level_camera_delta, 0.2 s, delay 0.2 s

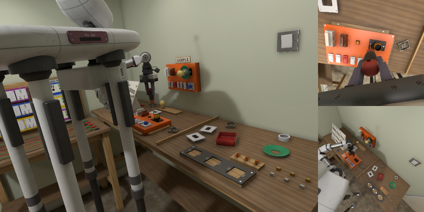R -84 240 1223, 0 100 0, 84 0 -54, 31. Base. Camera 465, -3 26 96, 99 13 0

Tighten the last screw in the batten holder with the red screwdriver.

R499503501500585500490 B500500500
